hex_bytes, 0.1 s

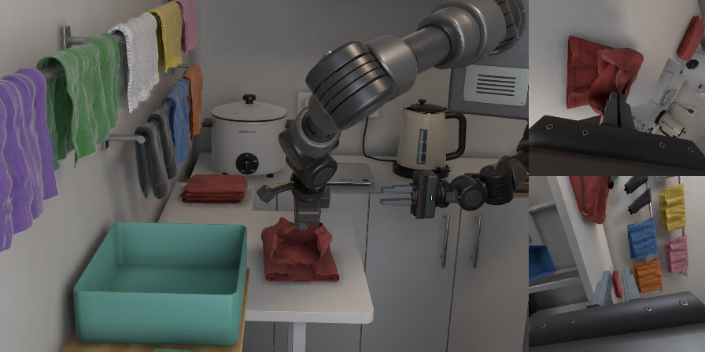R 305 565 1657, -99 0 -15, 0 -100 0, 20. L 87 533 1387, -2 79 61, -2 -61 79, 2. Base. Camera 645, 0 30 95, 100 -1 0

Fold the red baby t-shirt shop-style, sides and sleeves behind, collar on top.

800800800800800800D268067578387A68147F2FFF800800800
